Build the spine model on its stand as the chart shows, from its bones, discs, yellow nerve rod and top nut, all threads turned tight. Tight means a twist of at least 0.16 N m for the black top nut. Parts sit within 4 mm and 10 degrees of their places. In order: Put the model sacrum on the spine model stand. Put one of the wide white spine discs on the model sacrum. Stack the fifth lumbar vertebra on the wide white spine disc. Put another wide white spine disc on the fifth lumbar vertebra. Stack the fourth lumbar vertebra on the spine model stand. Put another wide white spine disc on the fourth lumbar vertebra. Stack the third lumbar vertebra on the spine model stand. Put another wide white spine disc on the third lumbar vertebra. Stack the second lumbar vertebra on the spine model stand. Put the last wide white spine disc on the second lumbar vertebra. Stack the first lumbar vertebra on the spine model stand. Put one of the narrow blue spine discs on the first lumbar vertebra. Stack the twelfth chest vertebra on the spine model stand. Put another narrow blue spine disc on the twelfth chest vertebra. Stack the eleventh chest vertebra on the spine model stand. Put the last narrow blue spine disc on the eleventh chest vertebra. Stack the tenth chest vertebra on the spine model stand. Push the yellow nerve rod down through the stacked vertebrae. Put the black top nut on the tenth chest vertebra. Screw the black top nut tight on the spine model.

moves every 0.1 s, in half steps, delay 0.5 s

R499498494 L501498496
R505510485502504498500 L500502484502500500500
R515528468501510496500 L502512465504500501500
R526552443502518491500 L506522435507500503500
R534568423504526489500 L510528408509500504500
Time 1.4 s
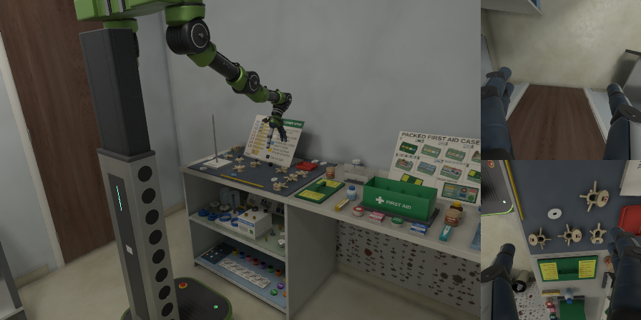C518 R542620672500600500567500574126t500425646i512574647m488574647e503533621 L314617757500600500433500426126t500575645i512426647m488426647e352558687

R534578406505530487500 L516528388511498504500
R532578397505532485500 L520526377511498504500
R526572388505534485500 L524522376509496504500
R519564381505534485500 L526518375507496503500
R513554376504534483500 L526512377507494503500
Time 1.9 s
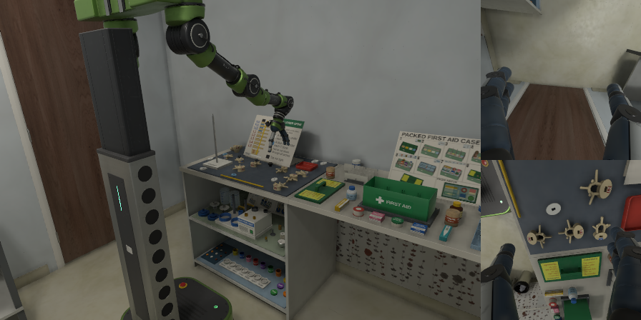C518 R545625667503600500572498570126t500425646i512574647m488574647e503536618 L315620751499600502433501426126t500575645i512426647m488426647e354562682

R507544374504532483500 L527508375507494503500
R501534369504532483500 L532504376504492501500
R497526366505532485500 L534502376504492501500
R492516364505532485500 L532498386502492502500
R488508365505532485500 L527496402502494502500
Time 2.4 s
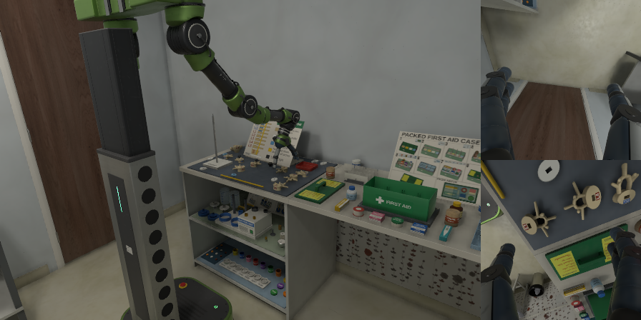C518 R550639647512599501584489553126t500425646i512574647m488574647e498556600 L318625729497600509434505425126t500575645i512426647m488426647e361575656

R485500366505532487500 L520496432
R481494367503532487500 L510498463500498500500
R479488367503530487500 L503500485
R477484368501530487500
R475480368502530489500
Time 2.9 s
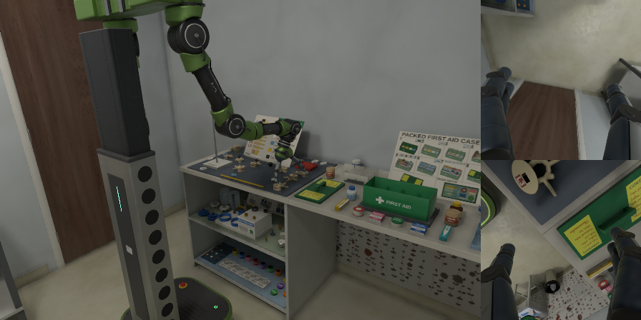C518 R551647618525597501593476529126t500425646i512574647m488574647e484571579 L325626701495599513439507421126t500575645i512426647m488426647e371579631

R475478370502532489500
R473476369502532489500
R471474371500532490500
R469474372500530490500
R469472372500530490500
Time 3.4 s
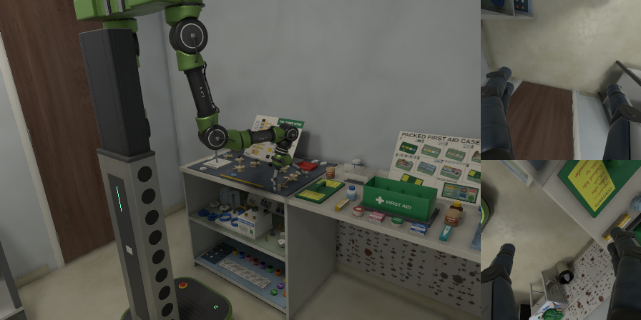C518 R548646593533594498594467509126t500425646i512574647m488574647e466577564 L327625695494599514440507421126t500575645i512426647m488426647e374578622

R467472372498532492500
R465470372498532492500
R463470373498534492500
R464470375500534490500
R462470375500534490500
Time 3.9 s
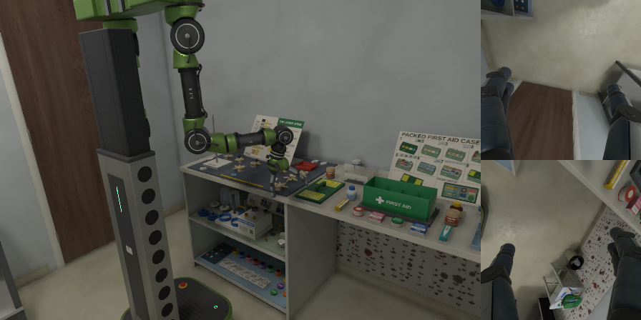C518 R542641566538592491591461488126t500425646i512574647m488574647e452579558 L327625695494599513440507420126t500575645i512426647m488426647e374578622

R464470375498534490500
R462470375498532490500
R462470375498532490500
R462470384498530490500
R467472397498528490500
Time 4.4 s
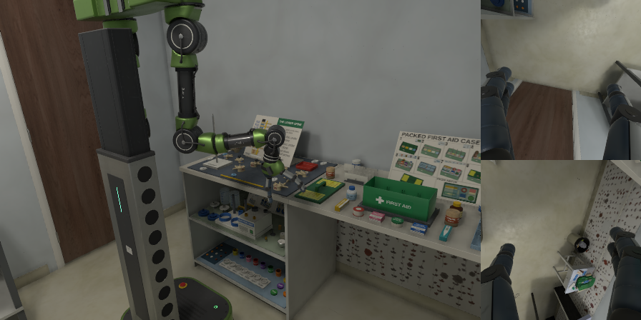C518 R534634536541589481582455465126t500425646i512574647m488574647e443578560 L327625695494599513440507421126t500575645i512426647m488426647e374578623

R475480426496520493500
R487490458
R494496483
R499498494
hold
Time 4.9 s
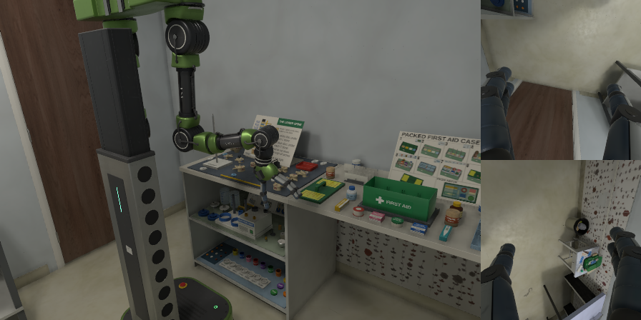C518 R527628513542586473570450450126t500425646i512574647m488574647e443578564 L327625695494599513440507421126t500575645i512426647m488426647e374578623

hold
B501501500
B505506500
B513515500
R499498504500500500500 B522524500
B529533500
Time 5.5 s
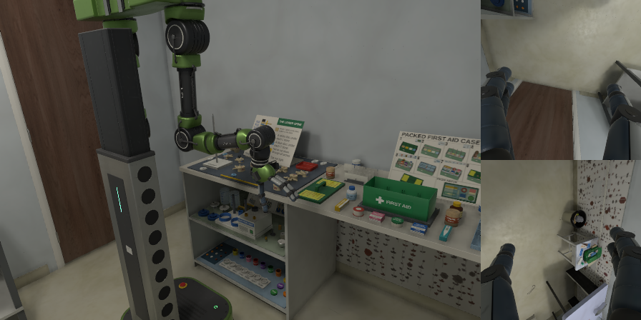C518 R524625504543584468564447445126t500425646i512574647m488574647e444578565 L327625695494599513440507421126t500575645i512426647m488426647e374578623

B535540500
B539544500
B541546500
B541546501
B539543501
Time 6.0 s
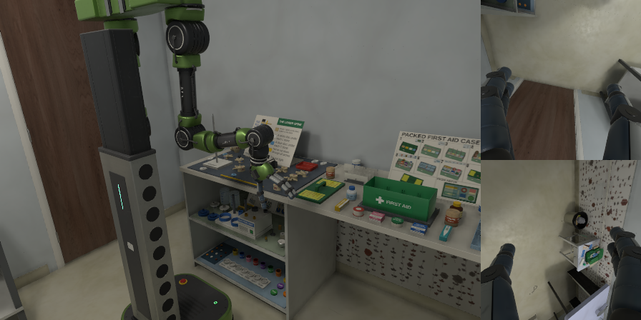C518 R523626512542585468564447444126t500425646i512574647m488574647e443578573 L326625703494599514440508421126t500575645i512426647m488426647e373578630

B535539500
B529533500
B522525500
B514516500
hold
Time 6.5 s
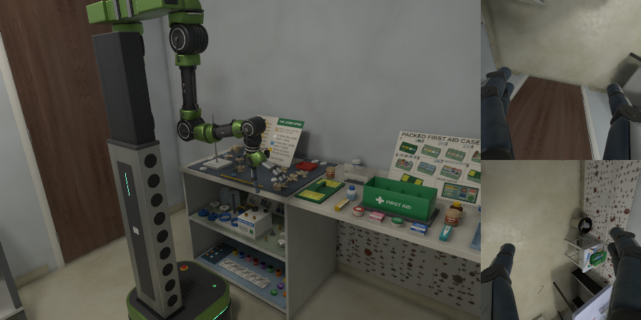C518 R519625547543585468564447445126t500425646i512574647m488574647e440578604 L322626738494599513440507420126t500575645i512426647m488426647e370578662

hold
hold
hold
hold
hold
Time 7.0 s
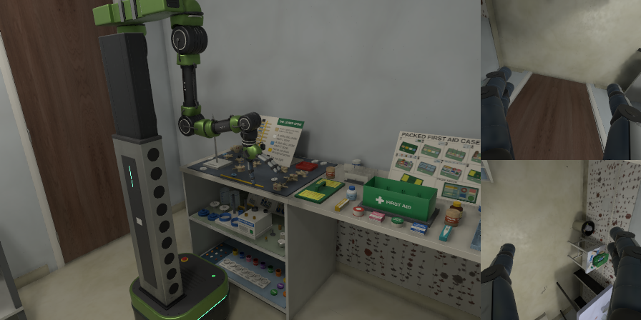C518 R517625567543584467564446445126t500425646i512574647m488574647e438578626 L320626757494599513440507420126t500575645i512426647m488426647e367578684

hold
hold
hold
hold
R500502498 L500500498
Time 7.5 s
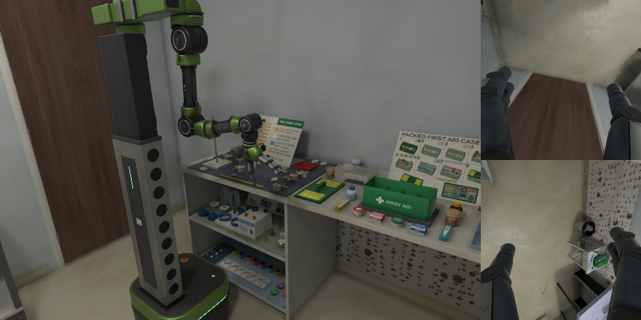C518 R517626564542585468564447444126t500425646i512574647m488574647e437578626 L320625755494599514440507420126t500575645i512426647m488426647e367578684

R500508500e500508500 L500508500e500508500
R498518500e500520500 L498520500e500520500
R498530500e500534500 L498532500e500534500
R500542500e500544500 L500542500e500544500
R500554498e500550500 L500552498e500550500
